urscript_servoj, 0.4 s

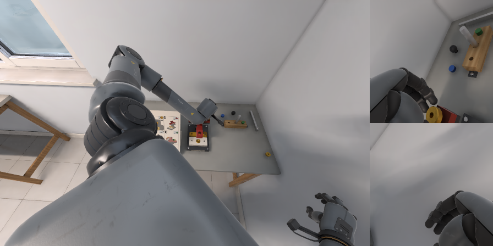R joints -23 48 -26 128 -33 -39 72, 468 -236 1005, 48 0 -88, 88 0 48, 36, tips 17 20 123, 26 73 125, 6 73 124, -13 40 66. L joints 47 80 -91 118 17 -60 97, 508 326 929, -5 18 -98, -96 -27 0, 32, tips 17 -24 123, 26 -73 125, 6 -71 124, -13 -42 58. Torso joints 793. Base. Head 50 55. Camera 96 56 1537, 37 44 -82, 77 -64 0
servoj([-0.4032, 0.8434, -0.4597, 2.2386, -0.5763, -0.6873, 1.2548]) # right
rq_move(159) # right
set_thumb([0.017, 0.020, 0.123]) # right
set_index([0.026, 0.073, 0.125]) # right
set_middle([0.006, 0.073, 0.124]) # right
set_ring([-0.013, 0.040, 0.066]) # right
servoj([0.8283, 1.3918, -1.5824, 2.0519, 0.2884, -1.0397, 1.6935]) # left
rq_move(171) # left
set_thumb([0.017, -0.024, 0.123]) # left
set_index([0.026, -0.073, 0.125]) # left
set_middle([0.006, -0.071, 0.124]) # left
set_ring([-0.013, -0.042, 0.058]) # left
set_torso([0.793])
set_base([0.000, 0.000, 0.0000])
set_head([0.8773, 0.9593])

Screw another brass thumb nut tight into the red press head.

servoj([-0.4030, 0.8446, -0.4591, 2.2400, -0.5748, -0.6880, 1.2544]) # right
set_thumb([0.017, 0.021, 0.123]) # right
servoj([0.8538, 1.1415, -1.4323, 1.9061, 0.6842, -1.5971, 2.1487]) # left
set_thumb([0.017, -0.023, 0.124]) # left
set_index([0.026, -0.072, 0.125]) # left
set_middle([0.006, -0.071, 0.125]) # left
set_ring([-0.013, -0.040, 0.066]) # left
set_base([0.000, 0.000, 0.0003])
